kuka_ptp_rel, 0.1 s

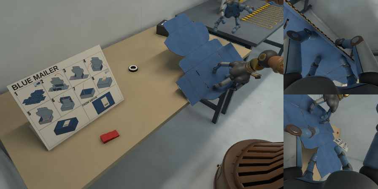R joints 30 35 -29 50 76 -114 -64, 633 -195 222, -36 85 -39, 56 53 63, 70, tips 0 -60 179, 140 0 160, 0 30 179, -84 0 179. L joints 2 -19 -30 96 -32 -48 39, 483 18 2, 60 0 -80, -80 0 -60, 78, tips 0 33 179, 64 -1 179, -1 -65 179, -65 -1 179. Torso joints 579. Base. Camera 129 984 748, 54 -51 -68, -69 -72 -1

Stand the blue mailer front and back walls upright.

R: PTP_REL {A1 0.39, A2 0.22, A3 -1.18, A4 -0.13, A5 0.82, A6 0.47, A7 0.06}
R: GRIP(70.5)
L: PTP_REL {A1 0.57, A2 -0.82, A3 -0.21, A4 -1.27, A5 -4.74, A6 3.71, A7 3.71}
L: GRIP(80.6)
